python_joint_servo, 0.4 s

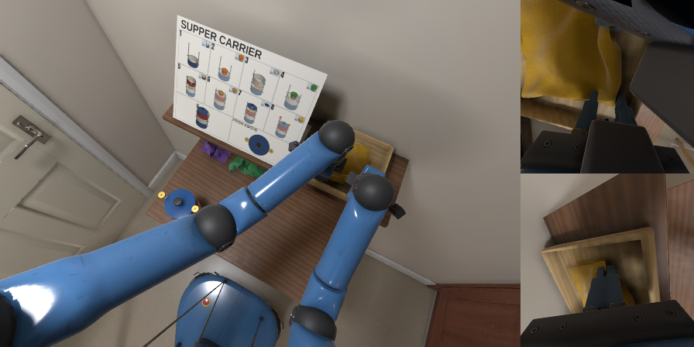R joints -4 27 100 -5 -95 -83, 669 -191 367, 52 -4 -85, -85 7 -52, 3. L joints -28 50 61 -1 -102 -61, 652 -81 357, 14 -5 -99, -99 -3 -13, 30. Torso joints 841. Base. Camera 293 -52 1037, 36 17 -92, 47 -88 2
right.servo_j([-0.071, 0.467, 1.743, -0.080, -1.662, -1.451])
right.gripper.move(0.003)
left.servo_j([-0.484, 0.871, 1.063, -0.016, -1.788, -1.063])
left.gripper.move(0.030)
torso.move(0.841)
base.move(0.000, 0.000, 0.000)

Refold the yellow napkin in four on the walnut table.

right.gripper.move(0.004)
left.servo_j([-0.483, 0.878, 1.049, -0.016, -1.780, -1.065])
left.gripper.move(0.026)
